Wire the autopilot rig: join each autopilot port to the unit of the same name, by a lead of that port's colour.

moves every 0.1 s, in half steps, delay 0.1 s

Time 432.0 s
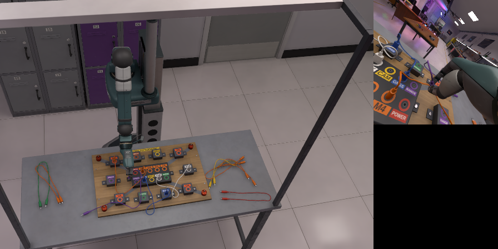C551 R469939518507597475509475404001t515536623i516558625m507545563e453816595

R506494497507524472500
R509496496507522472500
R509496496507522472500
R508498498507524472500
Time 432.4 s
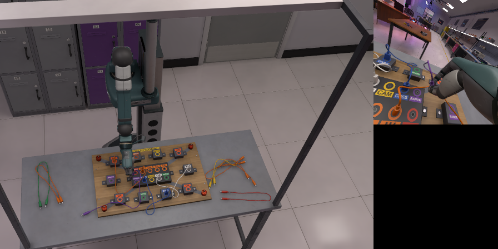C551 R471938518523595478488481403001t515536623i516558625m507545563e453816596

R507500500507524472500
R509500501507524472500
R510500499508524475500
R510502499508524475500
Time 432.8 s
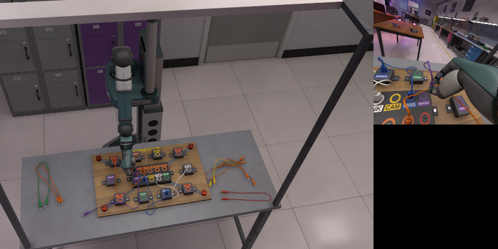C551 R474938517538590478468491406001t515536623i516558625m507545563e453816596

R509502501506524474500
R504510498507522476500
R498522492506518482500
R496522491503510490500
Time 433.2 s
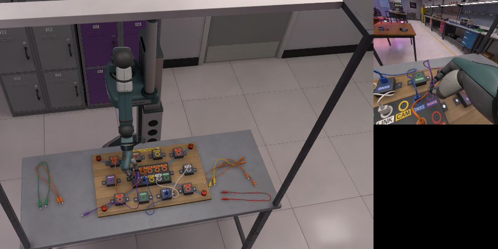C551 R475939517550583475452503412001t515536623i516558625m507545563e454817595

hold
R498502499
hold
hold
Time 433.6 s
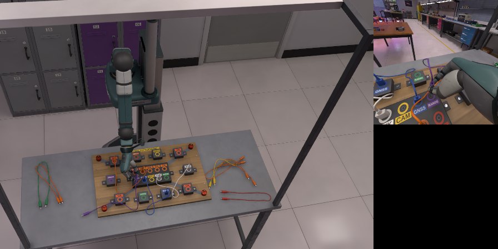C551 R475941516552582475450505413001t515536623i516558625m507545563e454819593

R501504503501502498500t501510497i502488496
R502508508504502498500
R504514509507502500500
R504516509507500500500
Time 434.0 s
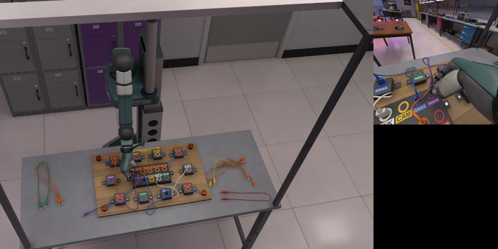C551 R475942517552582476449507414001t515536623i516558625m507545563e454820593

R503514506504500500500
R501508505503500499500
R499506502
R500504500
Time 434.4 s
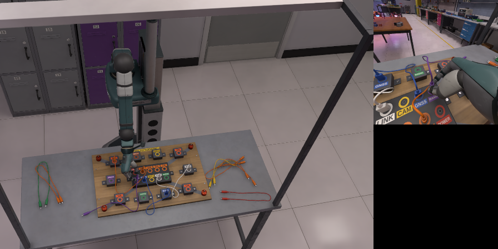C551 R476945518552582478449510414001t515536623i516558625m507545563e455821592

R500504500
R501502503
hold
R497500501
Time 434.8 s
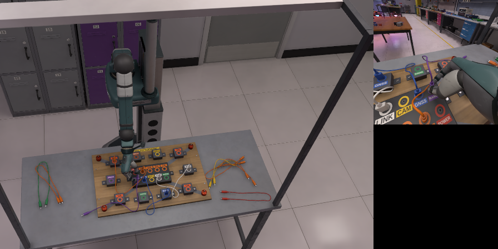C551 R476946518552582478449510414001t515536623i516558625m507545563e455821591

R497500498
R500500496500500500500
hold
R504502500
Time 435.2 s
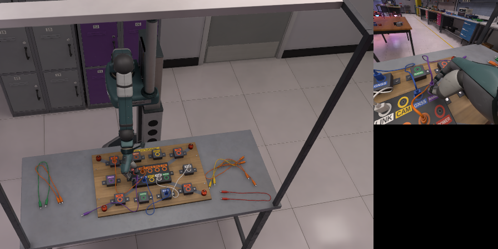C551 R476946517552582478449510414001t516535624i516557625m507545563e455821591

hold
R500502504
R498502503
R497504501
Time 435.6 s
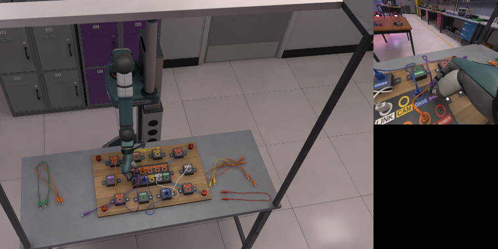C551 R476946518552582478449510414001t516535624i516557625m507545563e455822591

hold
R501504498
R501506498
hold
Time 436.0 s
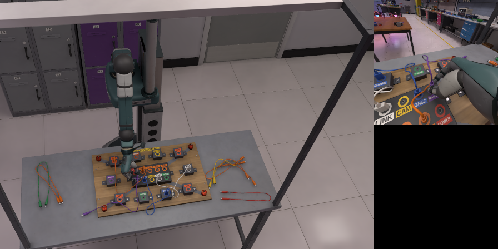C551 R476946518552582478449510414001t516535624i516557625m507545563e455822591

hold
hold
Rt500513496i502488495
R499506502
R499508502
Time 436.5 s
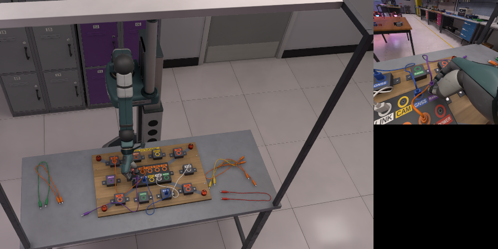C551 R476946518552582478449510414001t516535624i516557624m507545563e455822591

hold
hold
R499508502t500515495i503486495
Rt500516494i503484494
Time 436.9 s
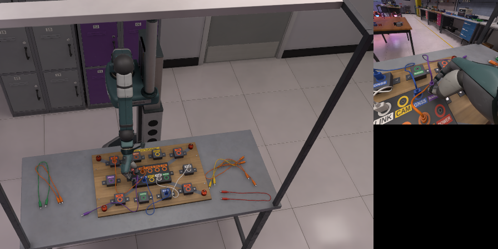C551 R476947518552582478449509414000t516536624i516557624m507545563e455822591

Rt500517494
R501508498
R503506499i502483493
hold
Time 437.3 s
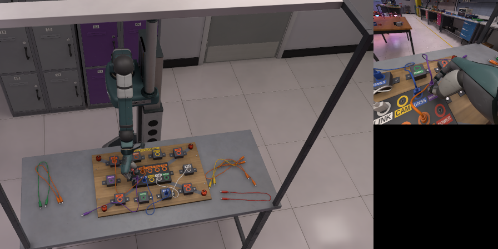C551 R476947518552582478449509414000t516536623i517557625m507545563e455823591

R501506503
hold
hold
hold
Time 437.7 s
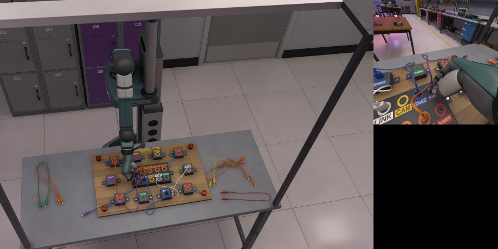C551 R476947518552582478449509414000t516536624i516557625m507545563e455823590

hold
R499508502t502525489i505476488
R499510502t502528488i505473486
R499512502t502528487i506472486
R500514500
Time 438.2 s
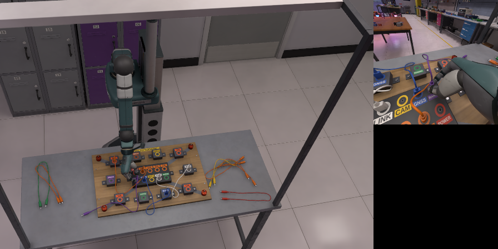C551 R476948518552582478449509414000t516536623i516557624m507545563e455823590

R502514501t502528487
R503516502
R502518504
R501518505
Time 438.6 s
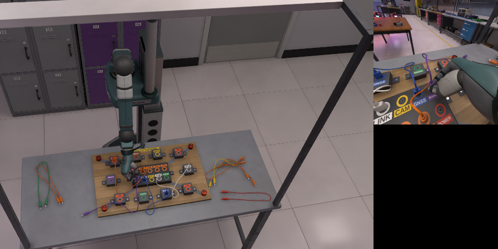C551 R476948518553582477449509414000t517537623i516557624m507545563e455823590

R500518504
hold
hold
hold
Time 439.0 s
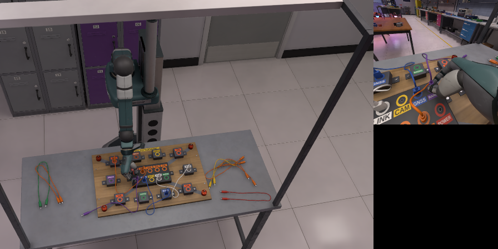C551 R476948518553582477449509414000t517537623i516556624m507545563e455824590

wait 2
R501518503
R503520502
hold
R502520504
R501516505
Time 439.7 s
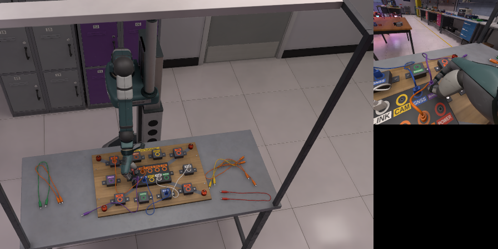C551 R476949518553582477449509414000t517537623i516557624m507545563e455824589

R500516504
R498516503
R501516503
Rt502528487i505473486
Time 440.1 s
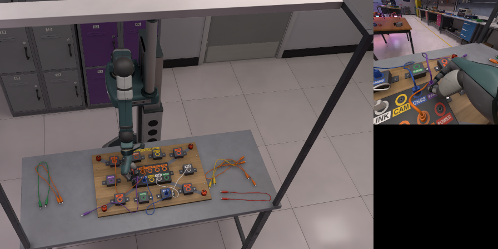C551 R475949518552582477449509414000t517537623i516556624m507545563e455824589

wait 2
R503510502t502531485i505471484
R504506500t501524490i503477489
R503502499t500508497i501492497
R503498499t500499500i500501500
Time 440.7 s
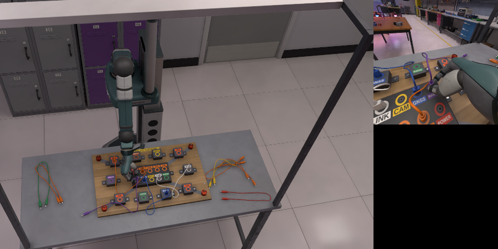C551 R475949518552582477449509415000t518537623i517557625m507545563e455824589

Rt500497500i499503500
Rt501496500i500503500
hold
hold
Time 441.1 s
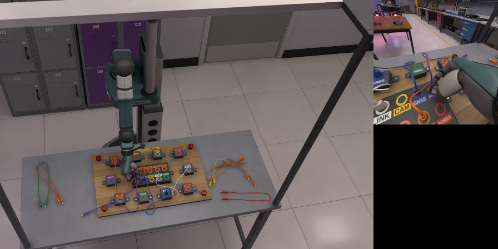C551 R476949518552582478449510414004t517534624i517560625m507545563e455824590

Rt500498500m500499502
Rt499498500i499502500m500499506
R499498502t498498501m500498507
R489488507500502500500m499499507
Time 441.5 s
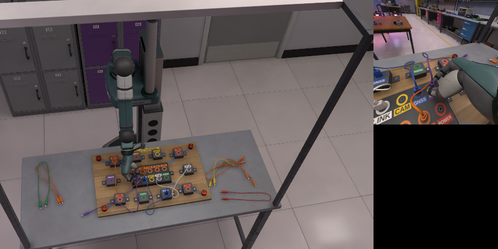C551 R476949518552582478449510414007t518531623i517562625m507544566e455824590

R478474510500504500500t498499501i499502501m499500502
R475456511500504500500i499501500m500500502
R479440508m500500502
R484428507500498504500
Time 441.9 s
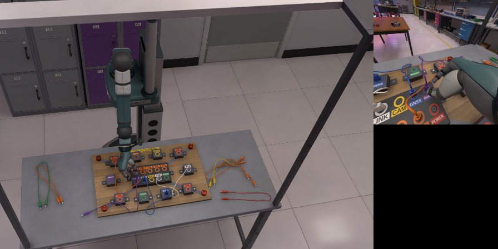C551 R472942520552582477447510416009t515529625i516564625m506543571e453819593

R491426504499492509500t500495500i500505500m500500502
R496434502500486516500m500501502
R500446500499482518500
R503464499501484514500
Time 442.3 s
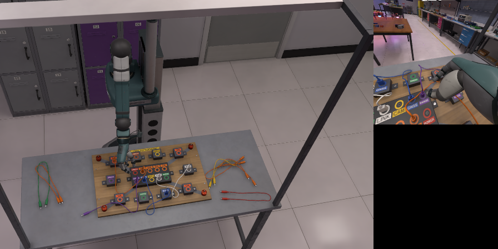C551 R470928521546586480453505412015t515526625i516568625m506543573e451809603

R503478499501490510500
R503490499500494504500
hold
R500500500
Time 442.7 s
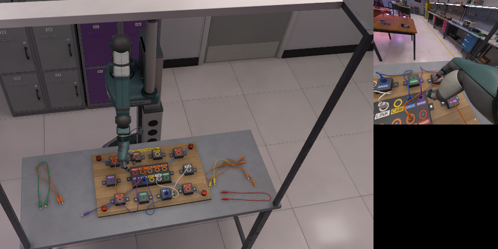C551 R470924521542589483458502409017t515525625i516569625m506544574e450805607

hold
B501500500
B509500500
B523500500
B533500500
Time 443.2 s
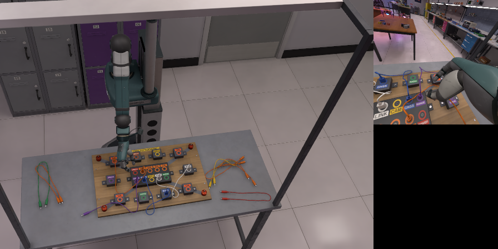C551 R468924520542589483458502409017t515525625i516569625m506544574e449805606

B531500500
B518500500
B511500500
B519500500
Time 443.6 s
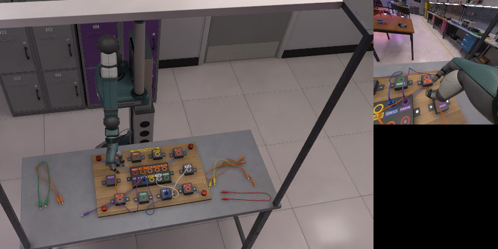C551 R457924517543589483458502409017t515525625i516569625m506544574e438805603

B535500500
B549500500
B556500499
B556500500
